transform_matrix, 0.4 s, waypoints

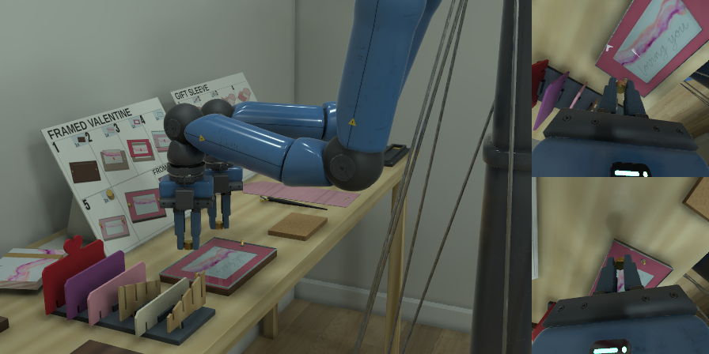R 461 -9 864, 1 0 -100, -87 -50 -1, 17. L 449 164 886, 0 0 -100, -94 -33 0, 17. Base. Camera -93 1279 1371, 32 -91 -28, -94 -33 0
right matrix: 0.502 -0.865 0.008 0.461 -0.865 -0.502 0.000 -0.009 0.004 -0.007 -1.000 0.864; gripper: 0.017
left matrix: 0.330 -0.944 0.003 0.449 -0.944 -0.330 0.001 0.164 0.000 -0.003 -1.000 0.886; gripper: 0.017
base: 0.000 0.000 0.000

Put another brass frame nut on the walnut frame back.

right matrix: 0.864 -0.504 0.002 0.434 -0.504 -0.864 -0.001 -0.009 0.002 -0.001 -1.000 0.872; gripper: 0.010
left matrix: 0.706 -0.708 0.002 0.433 -0.708 -0.706 0.002 0.172 0.000 -0.003 -1.000 0.880; gripper: 0.011
